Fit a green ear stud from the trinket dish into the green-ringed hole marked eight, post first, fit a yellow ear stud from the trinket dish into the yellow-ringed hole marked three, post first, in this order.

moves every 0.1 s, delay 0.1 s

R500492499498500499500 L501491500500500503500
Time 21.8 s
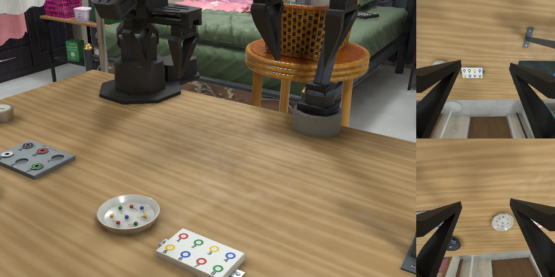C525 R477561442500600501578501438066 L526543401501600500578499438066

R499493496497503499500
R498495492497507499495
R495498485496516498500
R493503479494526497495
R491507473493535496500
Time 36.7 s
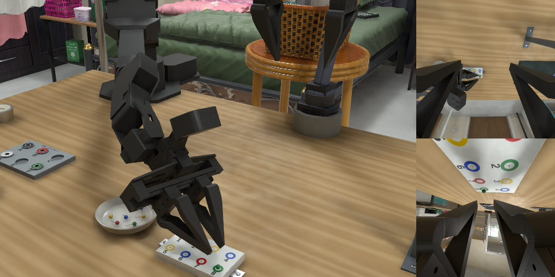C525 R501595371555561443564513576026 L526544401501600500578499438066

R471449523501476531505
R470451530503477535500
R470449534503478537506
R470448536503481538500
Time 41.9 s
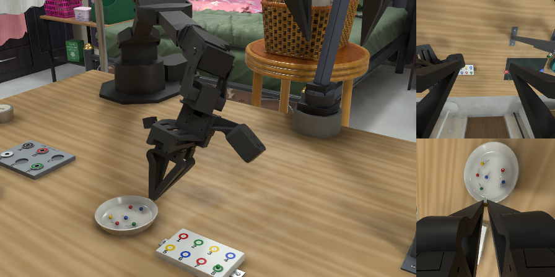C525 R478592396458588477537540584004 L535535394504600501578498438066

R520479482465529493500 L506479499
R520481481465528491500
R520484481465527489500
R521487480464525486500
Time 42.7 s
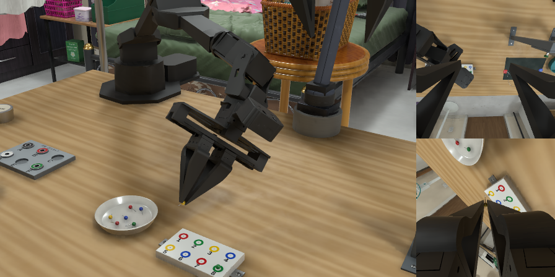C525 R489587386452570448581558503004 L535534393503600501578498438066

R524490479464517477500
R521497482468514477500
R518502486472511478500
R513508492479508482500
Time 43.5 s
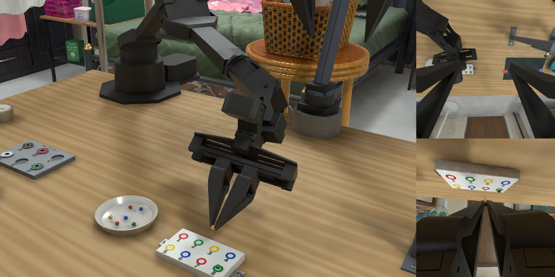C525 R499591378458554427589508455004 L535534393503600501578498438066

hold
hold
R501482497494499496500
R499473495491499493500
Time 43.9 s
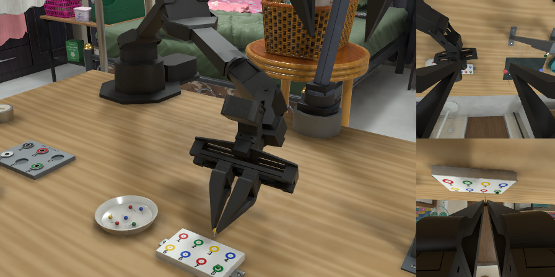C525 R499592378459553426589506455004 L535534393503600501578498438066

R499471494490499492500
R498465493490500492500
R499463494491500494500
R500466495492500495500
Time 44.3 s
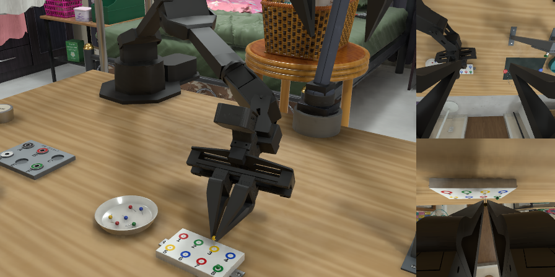C525 R499595377462552424589499455004 L535534393503600501578498438066

hold
hold
hold
hold
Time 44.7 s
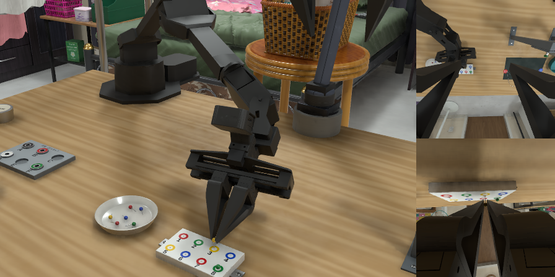C525 R499596378463552423589497455004 L535534393503600501578498438066

R500477496495501498500
R499489497496501497500
R499492497497501498500
hold
R499492498
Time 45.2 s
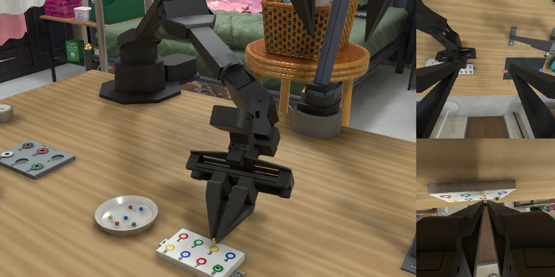C525 R499596377463551422589495454004 L535534393503600501578498438066

hold
hold
R500492498499499500500
R500493499500499501500
hold
R500493499500499501500
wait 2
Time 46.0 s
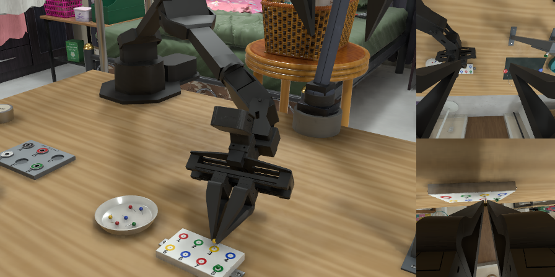C525 R499596377463552423589496455004 L535533393503600501578498438066

R500492498499499501500
hold
R500492499499499501500
R500492499499499501500
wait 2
R501493498
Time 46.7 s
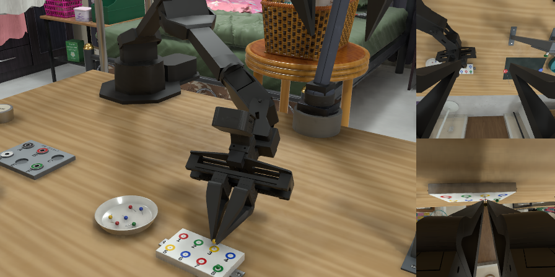C525 R499596377463552423590498456004 L535533393503600501578498438066

R501494498498499499500
hold
R501494498
hold
hold
R501492498498500499500
R501491498
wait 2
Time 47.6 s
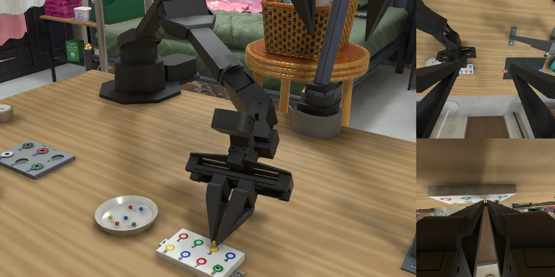C525 R499597377464552422590497456004 L535533393503600501578498438066

R501491498498500499500
hold
hold
R501491498498500499513
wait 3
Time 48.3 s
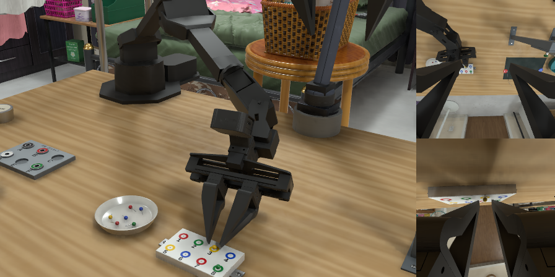C525 R499597377464552422590496456017 L535533393503600501578498438066

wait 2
R503469498496499499500
R504448498495499498513
R504435500
R505421503494499498527
R508415509
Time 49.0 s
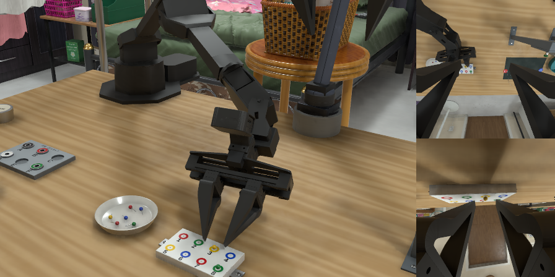C525 R499595378464552423590497456030 L535533393503600501578498438066

R512415516495500498527
R514419520
R515424521
R512434519495500497500
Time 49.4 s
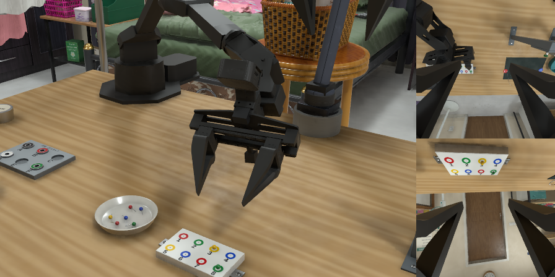C525 R501580381464551422590497456066 L535533393503600501578498438066

R508445515
R504455510
hold
hold
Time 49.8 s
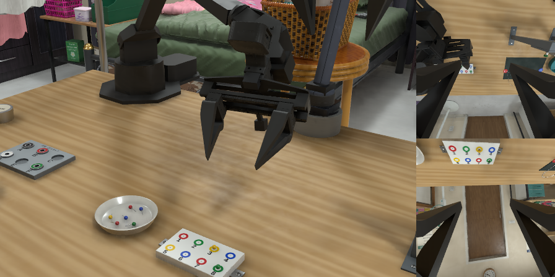C525 R504571386464551422590496456066 L535533393503600501578498438066

hold
hold
R501467501
hold
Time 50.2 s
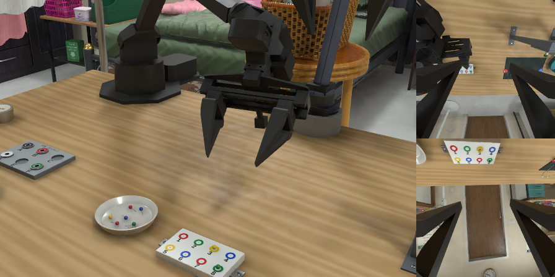C525 R504570386464552422590497456066 L535533393503600501578498438066

hold
hold
hold
hold
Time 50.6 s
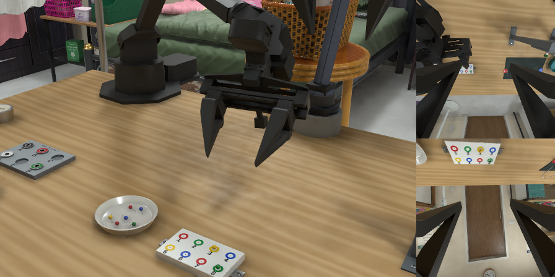C525 R504570386464552422590497456066 L535533393503600501578498438066

done
